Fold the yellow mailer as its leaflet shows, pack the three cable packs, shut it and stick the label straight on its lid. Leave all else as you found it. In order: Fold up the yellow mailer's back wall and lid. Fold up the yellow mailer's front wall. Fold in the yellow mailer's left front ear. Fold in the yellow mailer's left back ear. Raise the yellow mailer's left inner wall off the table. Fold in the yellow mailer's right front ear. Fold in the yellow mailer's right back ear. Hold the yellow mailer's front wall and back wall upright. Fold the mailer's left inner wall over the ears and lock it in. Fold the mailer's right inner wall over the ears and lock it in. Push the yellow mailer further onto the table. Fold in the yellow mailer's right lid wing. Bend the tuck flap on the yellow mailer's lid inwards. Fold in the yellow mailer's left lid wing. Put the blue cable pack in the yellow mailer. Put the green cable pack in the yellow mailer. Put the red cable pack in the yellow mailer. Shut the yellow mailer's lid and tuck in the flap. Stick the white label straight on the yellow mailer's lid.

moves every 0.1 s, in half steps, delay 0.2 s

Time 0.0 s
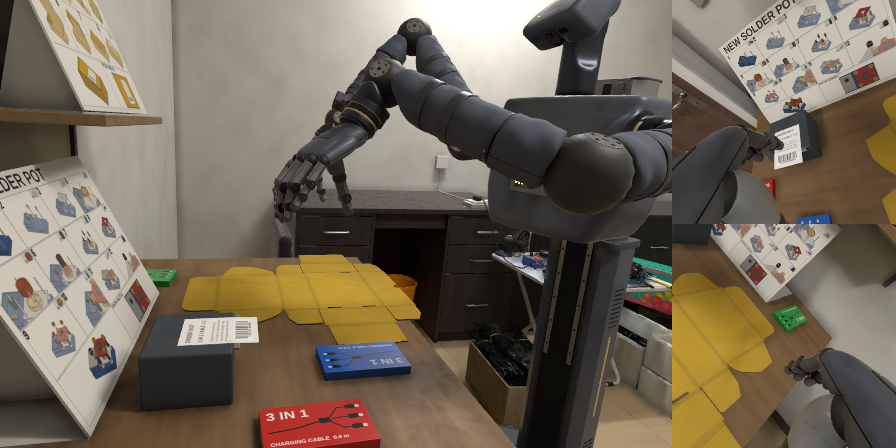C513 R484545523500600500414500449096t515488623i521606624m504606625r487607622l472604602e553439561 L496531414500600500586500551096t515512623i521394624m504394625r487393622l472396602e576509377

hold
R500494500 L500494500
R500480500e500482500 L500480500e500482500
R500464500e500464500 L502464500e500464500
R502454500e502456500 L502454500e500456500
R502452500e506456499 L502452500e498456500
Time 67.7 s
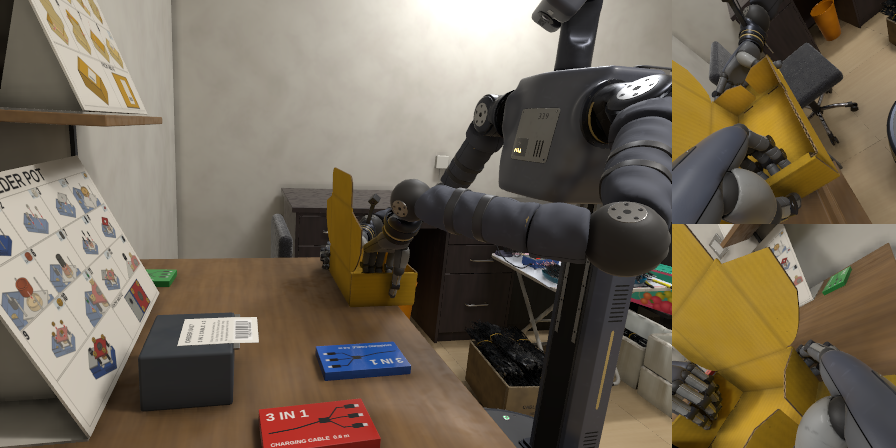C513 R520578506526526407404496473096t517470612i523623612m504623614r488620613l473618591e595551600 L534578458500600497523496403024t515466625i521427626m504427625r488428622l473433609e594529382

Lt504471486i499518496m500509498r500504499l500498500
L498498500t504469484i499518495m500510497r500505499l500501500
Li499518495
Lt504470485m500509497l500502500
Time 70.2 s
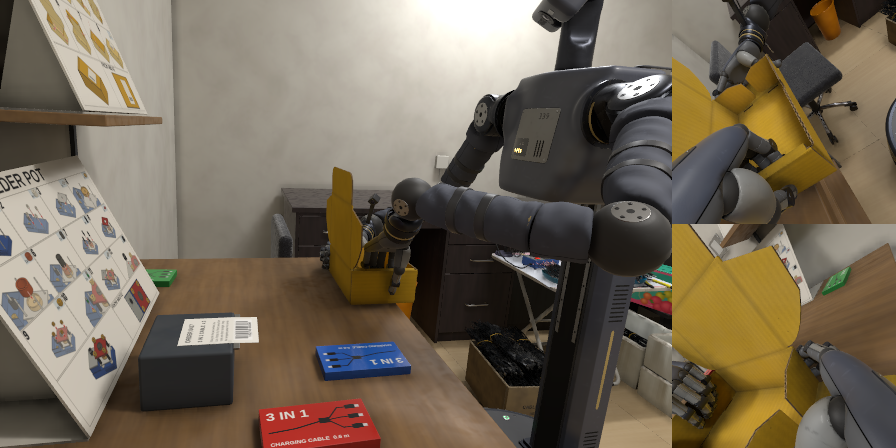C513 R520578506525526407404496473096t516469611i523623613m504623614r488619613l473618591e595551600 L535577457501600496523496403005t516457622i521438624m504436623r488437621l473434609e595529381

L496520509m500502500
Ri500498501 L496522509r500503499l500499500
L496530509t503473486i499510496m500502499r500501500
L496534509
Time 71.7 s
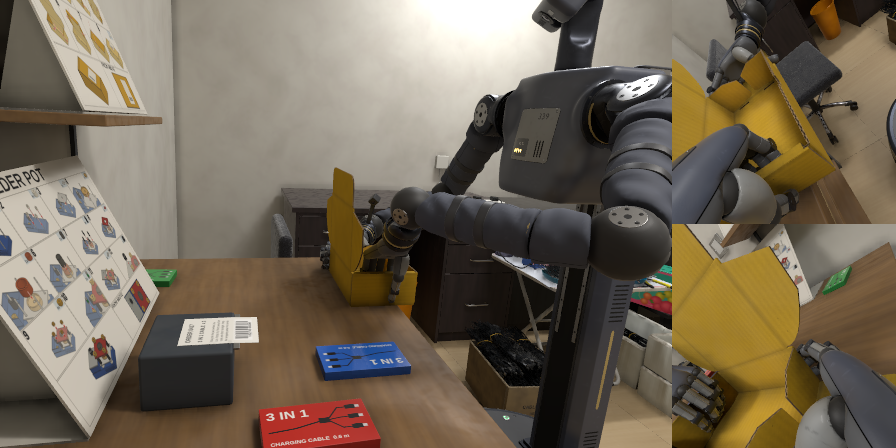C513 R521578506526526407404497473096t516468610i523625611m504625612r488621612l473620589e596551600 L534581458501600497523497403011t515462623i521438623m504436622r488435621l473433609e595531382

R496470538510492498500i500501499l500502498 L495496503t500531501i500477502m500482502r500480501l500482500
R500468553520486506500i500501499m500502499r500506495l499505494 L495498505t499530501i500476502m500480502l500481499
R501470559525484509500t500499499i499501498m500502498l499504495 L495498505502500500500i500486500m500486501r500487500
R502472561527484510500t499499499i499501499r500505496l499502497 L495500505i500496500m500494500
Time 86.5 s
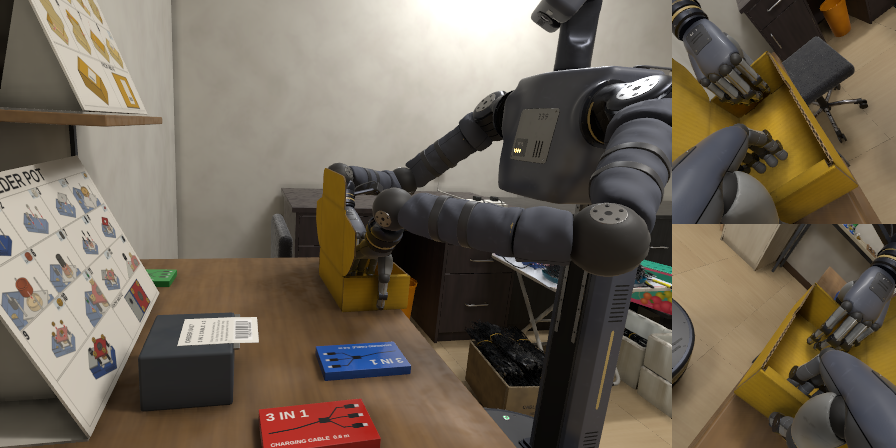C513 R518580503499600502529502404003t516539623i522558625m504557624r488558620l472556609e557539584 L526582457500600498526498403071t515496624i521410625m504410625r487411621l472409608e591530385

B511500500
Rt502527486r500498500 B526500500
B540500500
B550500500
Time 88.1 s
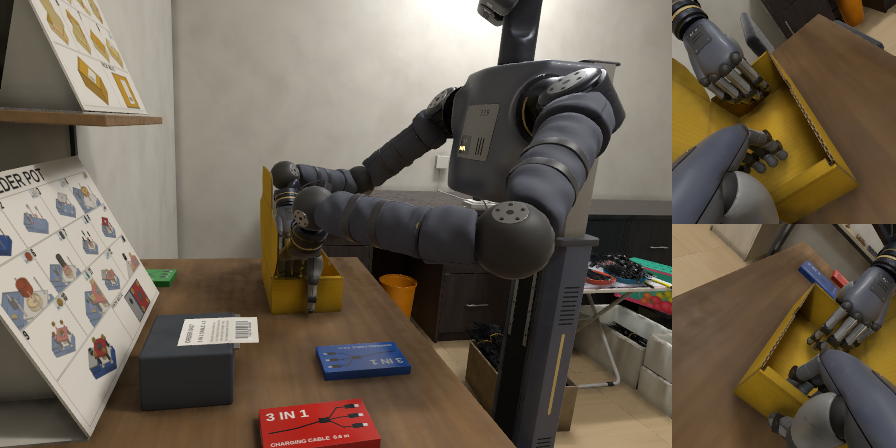C513 R484580496500600502529502404003t517539623i522557625m504557623r488557621l473556609e524539577 L492582450500600498526498403070t515496624i521410625m504410625r487411621l472409608e557530378

R501496498500504500500t500514495i498491497m500496499r500499500 L496508501
R501494496500510500500t500499500i500499500m500499500r500499500 L494516499500498500500
R499494496500512502500t500499500i500501500m500501500r500501500l500502500 L494520499
R501486496500510502500t500498500i501503500m500503500r500503500l500503500 L493522496500498500500
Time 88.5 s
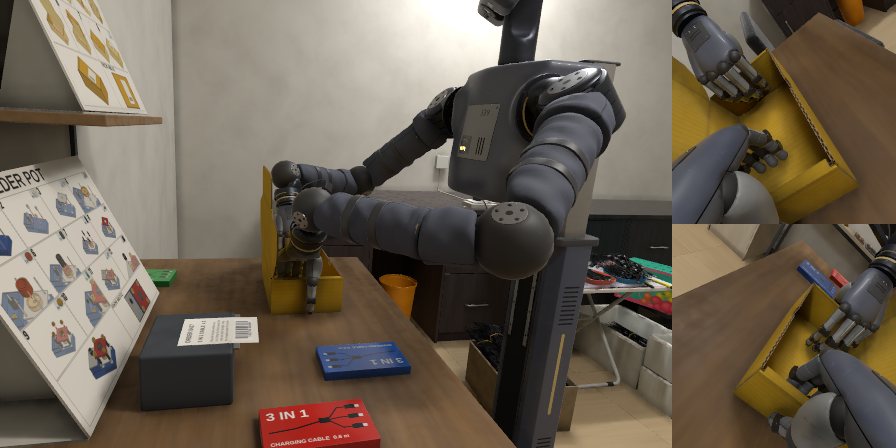C513 R484580496500600502528503404004t517539623i522558625m504557624r488557621l473556609e524540577 L492582450500600498526498403070t515496624i521410625m504410625r487411621l472409608e557531378

R500454498502506500500t500498499i501505500m500504500r500504500l500505500 L495522495m499499501
R496422501500504498500t500492499i500509500m500509500r500509500l500509500 L497522495i499500500
R490420510493502497500t500489500i499508501m500508501r500509500l500509500
R485436526487502497500t499491501r500508500l500510500 Li498500501m499499502
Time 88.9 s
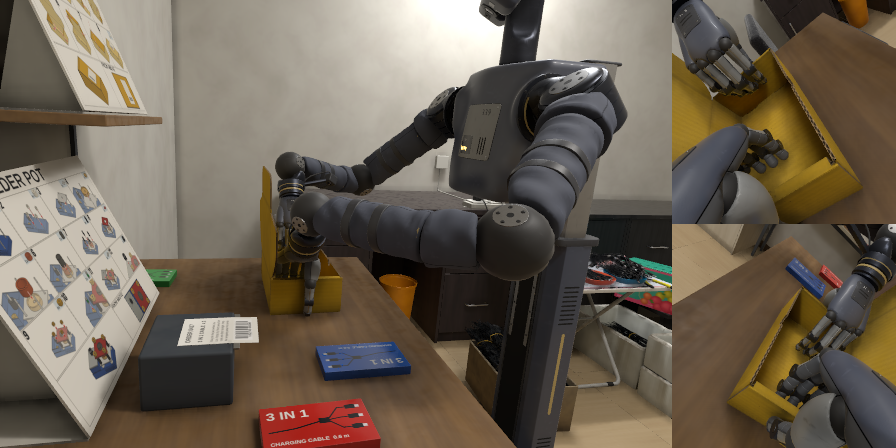C513 R485575496499600503521503402011t516534624i522560625m504560624r488559621l473559609e524538578 L491583450499600501527501404070t515496624i522411625m505411624r487411621l472409608e557531379

R479458544478502495500t499496501i499503500m500503501 Lm498499502
R472478556470504495500
R466490557468504493500 Li498500500
R461494554468506493500i500501500m500501500 Lm499498501
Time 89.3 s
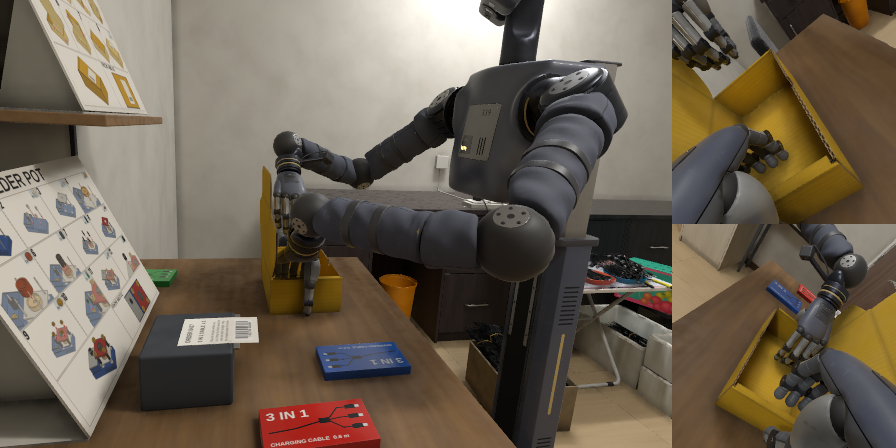C513 R483560501501600493519493402029t515524624i521568625m504568625r488569621l473570609e524534584 L491583450499600501527502404070t515496624i522411626m505411625r487411621l472409608e558532379

R454498550466506494500
R449500545466508496500 Li498499500
R442502534468508495500
R437504521470508495500
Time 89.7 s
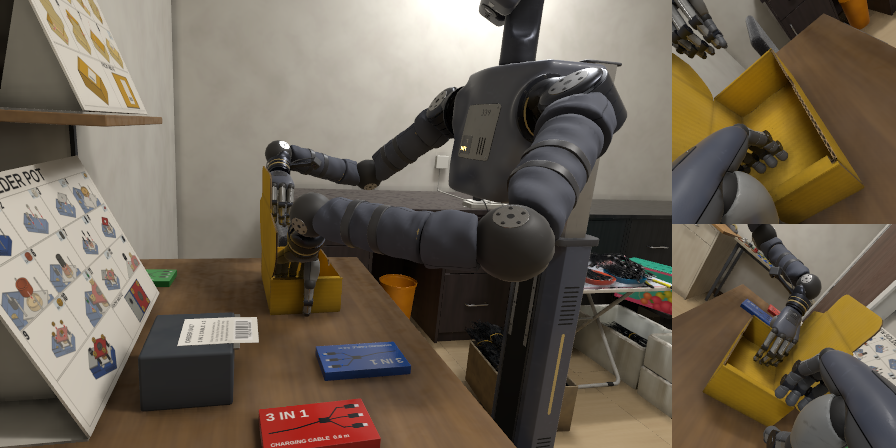C513 R473557513505593464514464408030t515524624i521569625m504569625r488570621l473571609e530535590 L490583450499600501527502404070t515496624i521411626m504410625r487411621l472409608e558532379

R428504498472506496500 Lm500499502
R424504474475506498500
R451506446481504498500
R487508433487502499500
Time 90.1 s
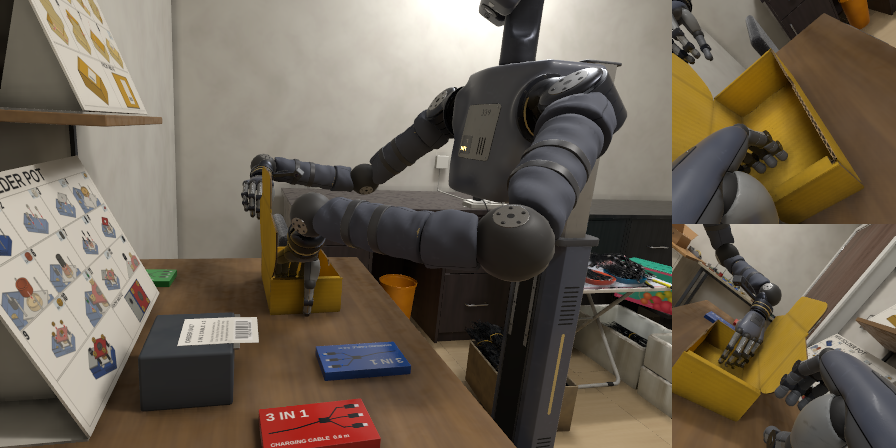C513 R459557515505582443507443418030t515524624i521569625m504569625r488570621l473571609e527538584 L490583450499600501527502404070t515496624i520411626m503410625r487411621l472409608e558532379

R523506456494502499500
R546504485498504500500 Li500500499
R555504498502512500500e559522550
R554502496504520499500 Li501500500
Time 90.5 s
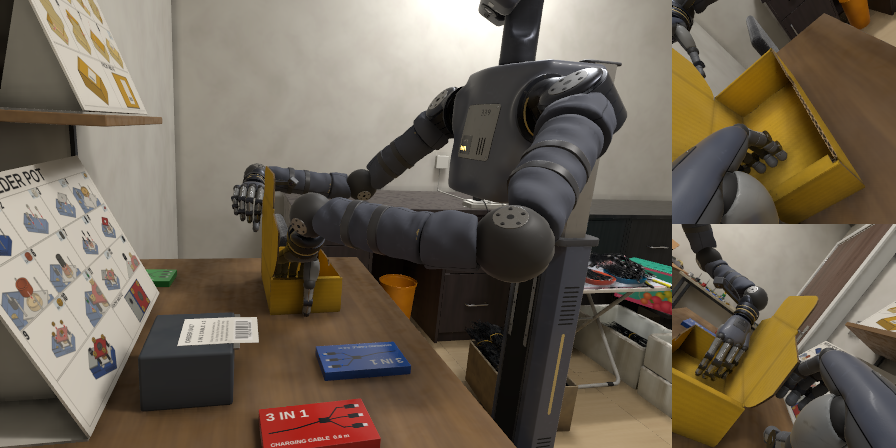C513 R459558504504577436505436423030t515524624i521569625m504569625r488570621l473571609e525542575 L490583450499600502527502404070t515496624i520410626m504410625r487411621l472409608e558532379

R548500487506526499500
R539500481508530498500i500501501
R530500481508532498500i500503501 Li501501500
R526498478508534498500 Lm499498502
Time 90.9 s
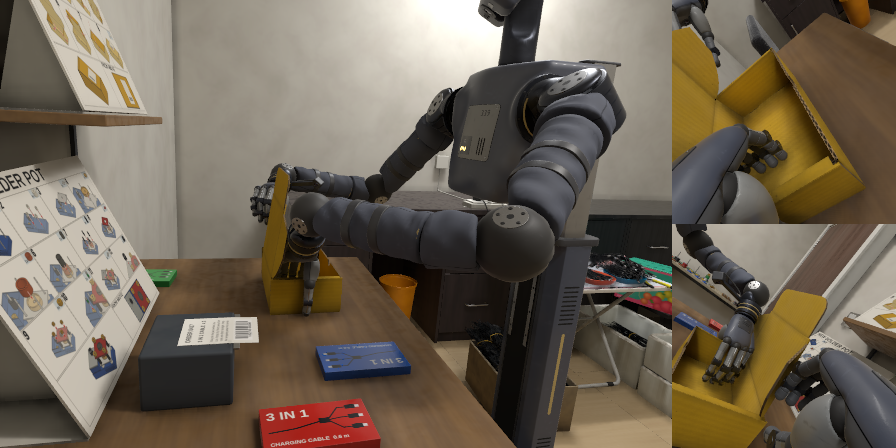C513 R470558503494579439492439421029t515524624i521567624m504569625r488570621l473571609e538546586 L490583450498600501527502404070t515496624i520410625m504411625r487411621l472409608e558532379

R521498477508534498500i501504501 Lt501500501
R519500475508534498500
R516500474507532496500i502504501
R514500472507532496500
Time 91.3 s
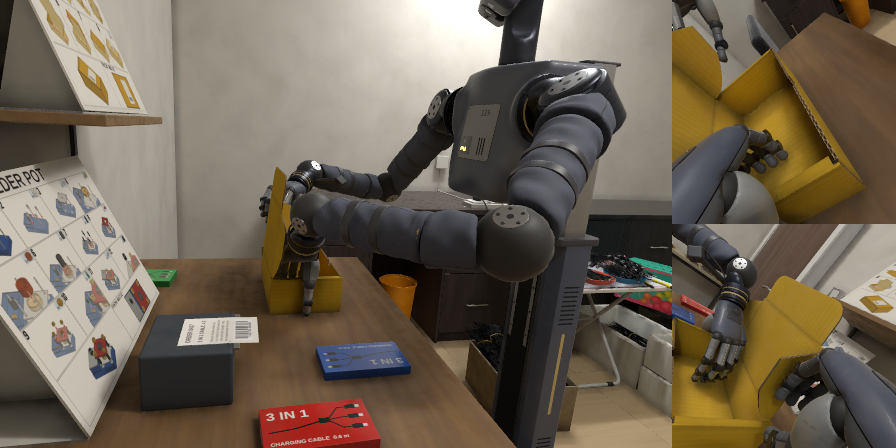C513 R474558500482583447473444422029t515524624i520567625m504569625r488570621l473571609e547545594 L490583450498600501527502404070t515496624i521410625m504411625r487411621l472409608e558532379

R508500472505534497500
R503500470505534497500i501503500 Lt500498500i500503500m499501501r500506500l500506501
R501500471505536497500 Lt500493500i500505500m499502500
R500500471505536497500i500502500m500501501 Lt500489500i500507500m500504500
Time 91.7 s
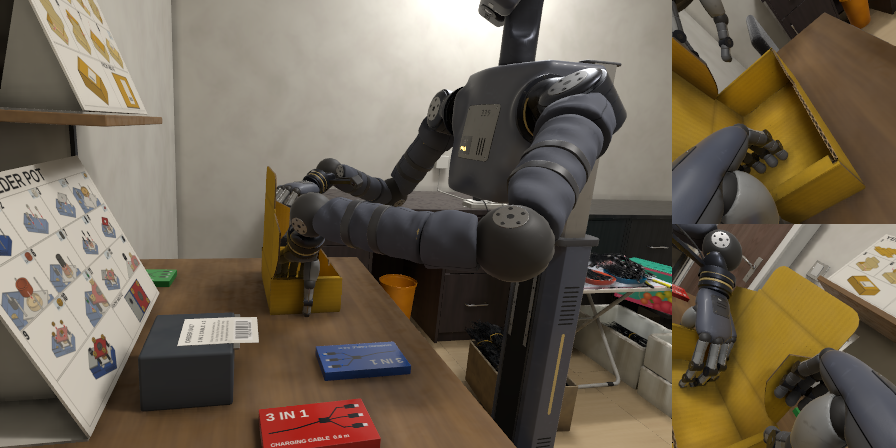C513 R478557494471586458451449430030t515524624i522570626m504569625r488570621l473571609e551549591 L490583450498600501527502404071t515496625i521410625m504411625r487411621l472409609e558532379

R495500470505536497500 Lt500492500m500503501
R498502474505532495500i499500500 Lt500495500m500504501r500503500l500502500
R521500493505516495500m500502500 Lt500498500
R544500512506498492500 Lt500499500i500505501
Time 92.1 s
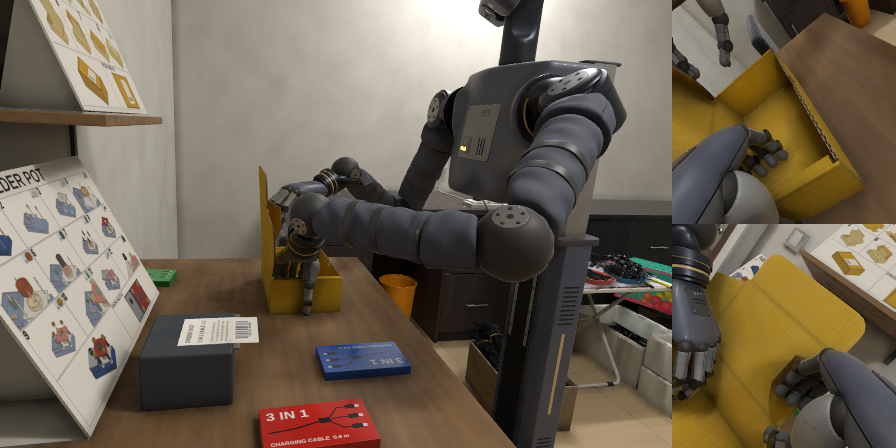C513 R478557489463588469433452444030t515524624i522571626m504568625r488570621l473571609e558561574 L490583450499600501527502404065t515491625i521411625m505411624r487416621l473415610e558532379

R554502522506488492500i500499500m500501500 Lt500501500i499504501m499504501
R551502523506486492500 Lt500501500m499503501
R530502514 Lt500501500i500503500
R507502503i500499500m500499500 Lt500501500i500502500
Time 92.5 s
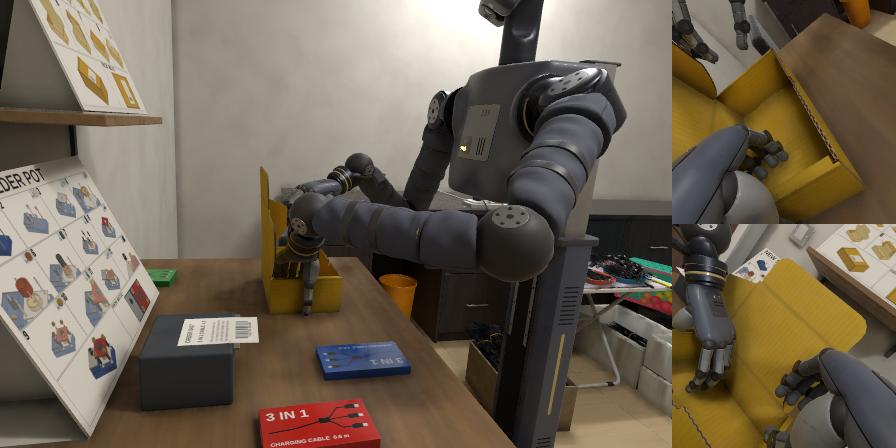C513 R489557492468590472431457441031t515524624i521570626m504570625r488570621l473571609e562562574 L490583450499600502527502404066t515493625i521412625m504411625r488419621l473417610e558532379

R498502499
Lt500501500
hold
hold
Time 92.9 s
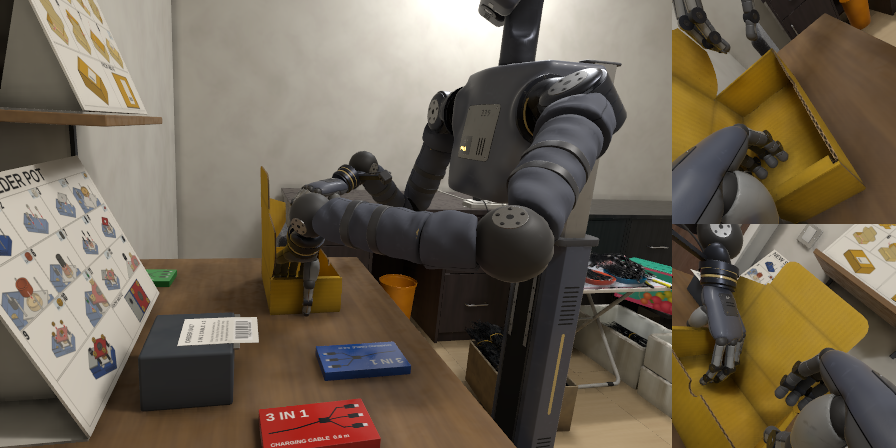C513 R492556493470591473432459439030t515524624i521569626m504569625r488570621l473571609e564561577 L490583450499600502527502404067t515494625i521412625m504411625r488419621l473417610e558532379

hold
R497504486508490492500t500491500i500509500m500509500r499509501l500508500 L503510493
R498506476515478484500t500483500i500517500m500516500r500514501l500517500 L503498493
R497504476519474483500t500476500i500524500m500524500r500522501l500520499 L503482493
R498502482517474486500t500477500i500520500m500521500r500517500l500518496 L504466493i500497500m500499500r500495500l500499500
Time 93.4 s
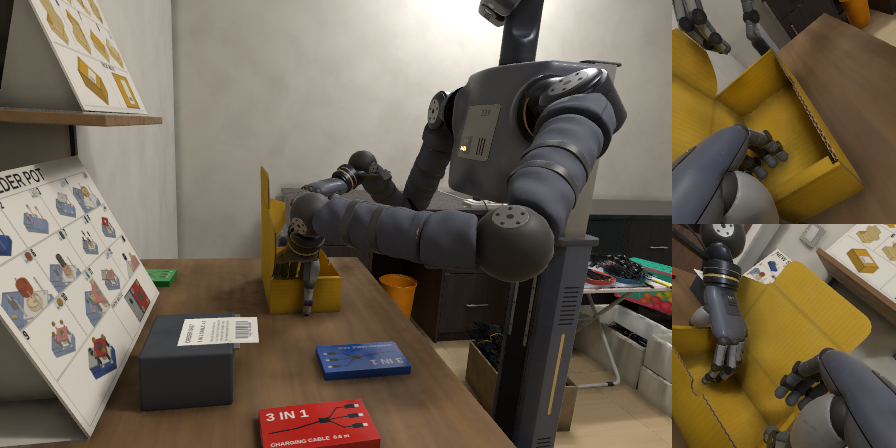C513 R492557492472593474433462436032t515523624i521571626m504571625r488571621l473573609e561561577 L490583450499600501527501404068t515494625i521413625m504410625r488419621l473417610e558532379

R499500488516472488500i500514499m500515499r500516499 L508452492t500501500r500491500l501495500
R500500490516472488500m500507500l500506497 L512448489500502500500
R495500489516472490500m500503500 L511448487504502501500
R493502485516472490500i500501500 L510446483509500502500t500501500l499497499
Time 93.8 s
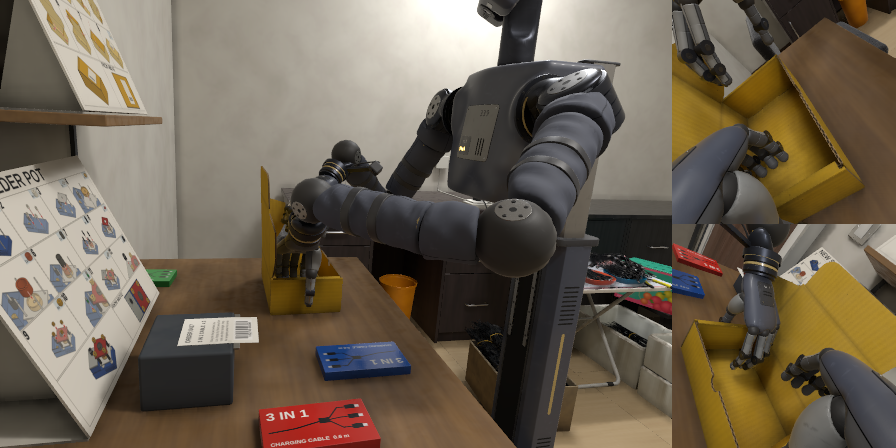C513 R492558488486597482443477421081t515498624i521595626m504595626r488592622l473594607e545556575 L491578448500600499527499404067t515494625i521413626m504412625r487417621l473416610e557529377

R492504483517472492500 L510444481515500503500l499497499
R494504481515476494500 L510444479519500504500
R495506479511482495500 L507446478522498507500
R497510478505490497500 L506448474527496508500
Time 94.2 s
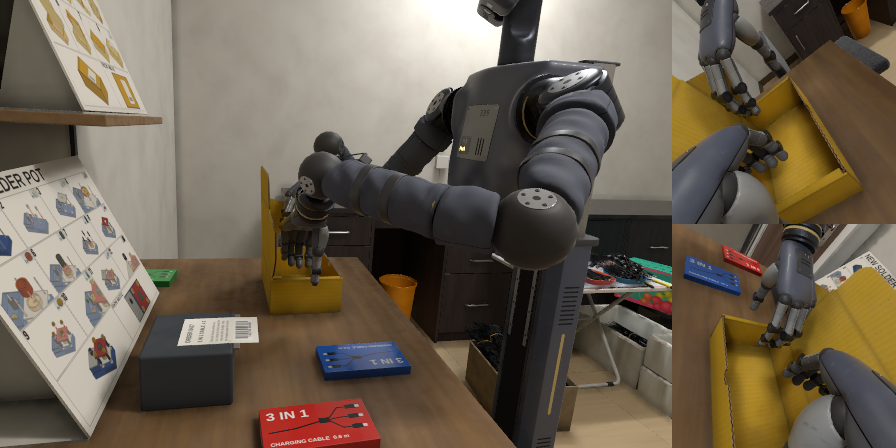C513 R491558485497600494463494407090t515494624i521599625m504599625r488599621l473596607e533551571 L494564445498600505526506404070t515495625i521411625m504411625r487410621l473411609e561525372

R499514478502496500500 L505452470530494507500
R501516477 L505454468531494509500e549494474
R501514477500500500500 L505456468531494511500
R501516477 L503456469533492511500
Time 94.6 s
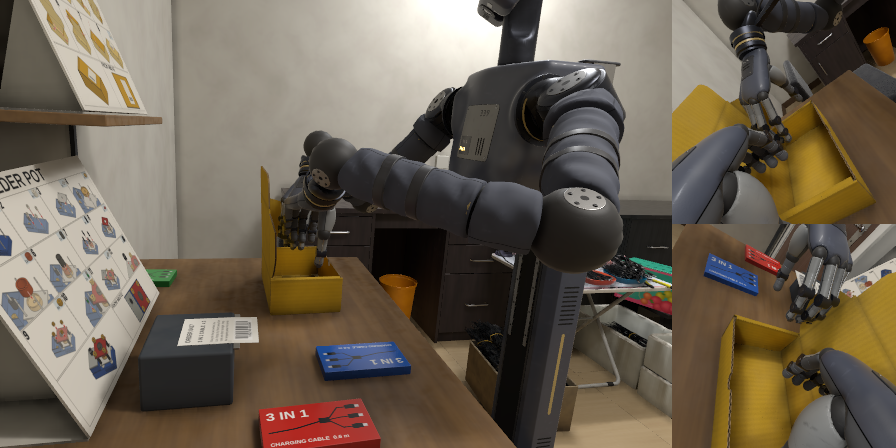C513 R490560481500600500471500404090t515494624i521599625m504599625r488599621l473596606e528549566 L495552440492596525528526408070t515496625i521411625m504411625r487410621l473410609e570524366

R499518480 L500460471532490507500
R500522482 L494464475530490505500
R500528484 L487470480527486502500
R499534488 L482476486526482496500
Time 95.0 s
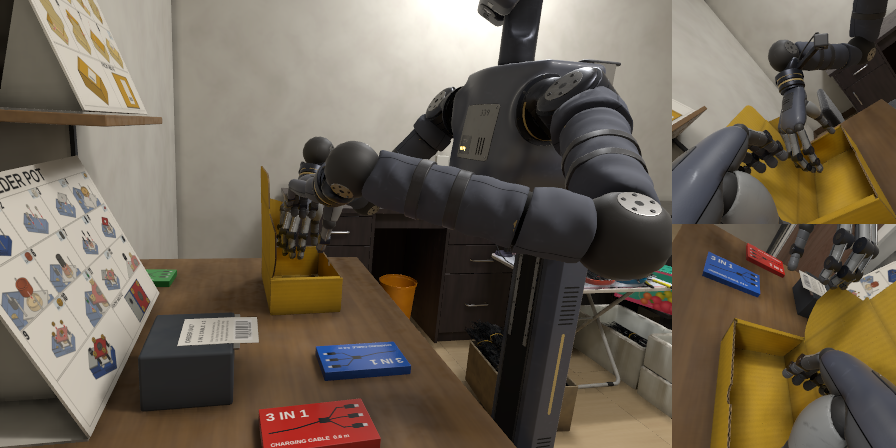C513 R490564476500600500471500404090t515494624i521599625m504599625r488599621l473596606e528550562 L495542434482587547531550419070t515496625i521411625m504411625r487410621l473410609e580524362

R498538490 L475480489525480492500
R500542492 L470484495524478490500
R498544492 L468488495522476489500
R496542493 L468486495522476487500
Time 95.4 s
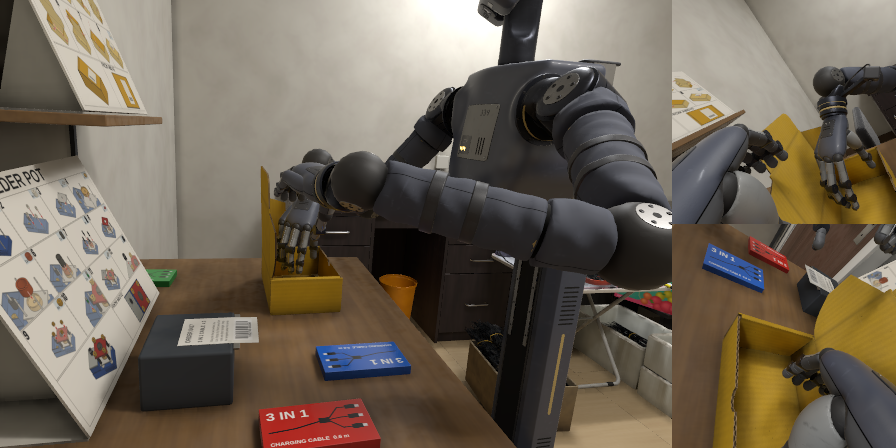C513 R490571473500600500471500404090t515494624i521599625m504599625r488599621l473596606e530552560 L491536431476576561541564435070t515496625i521411625m504411625r487410621l473410609e584527362

R499538494 L470486497522476487500
R500536498 L470488497522476489500e500500500
R500528498 L469488497522476489500
R500522500 L470486495522478489500
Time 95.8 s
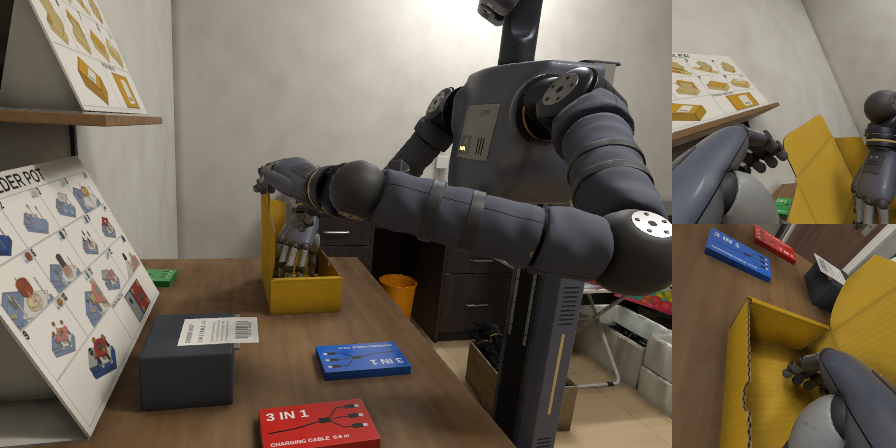C513 R489581471500600500471500404090t515494624i521599625m504599625r488599621l473596606e533554560 L484532430471567568558569456070t515496625i521411625m504411625r487410621l473410609e584529364

R500520502 L483492498513486493500
hold
Rm500503501 L496502499500500500500
hold
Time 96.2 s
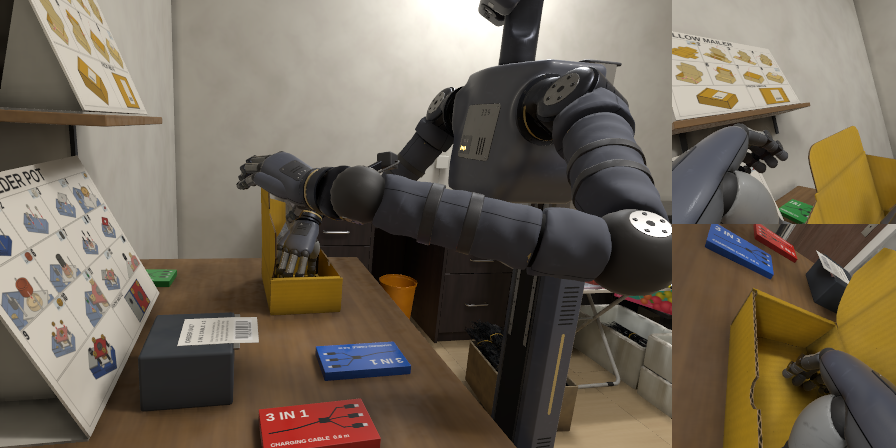C513 R489583470499600499471498404090t515494624i521599625m504598625r488599621l473596606e534555560 L478529429465559573568569476070t515496625i521411625m504411625r487410621l473410609e584529364

Rt500502501m500504501
hold
Rm500505501
L496502499
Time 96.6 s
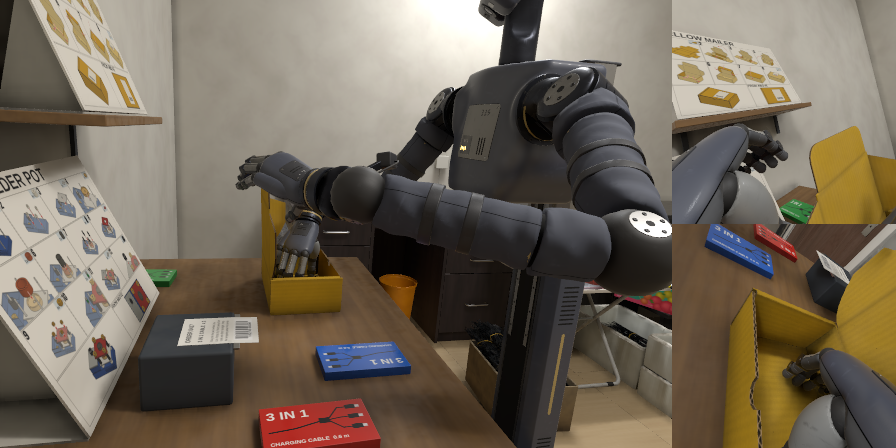C513 R489583470499600499471498404090t515493624i521599625m504597625r488599621l473596606e534555560 L478529429465559573568569476070t515496625i521411625m504411625r487410621l473410609e584529364

L494502499
Rm499506501
hold
hold
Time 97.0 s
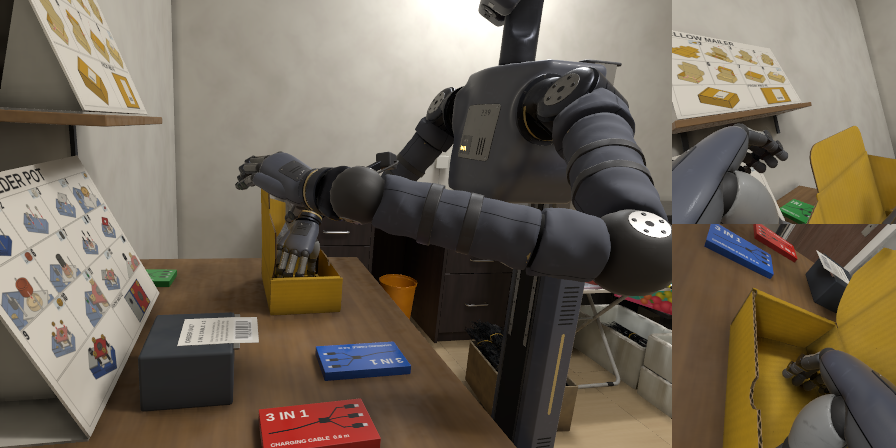C513 R489583470499600499471498404089t515494625i521599625m504598625r488599621l473596606e534555560 L478529429465559573568569476070t515496625i521411625m504411625r487410621l473410609e584529364

L493510522499500502500t500492500i500508500m500505500r500505500l500504500
Rt500501499m500507501 L488518546497500503500t500490500i500510500l500504500
L482518555497502503500t500496500i500505500m500505500r500505500l500503500
L481518552497504505500t500497500i500503500m500505500r500505500l499499499
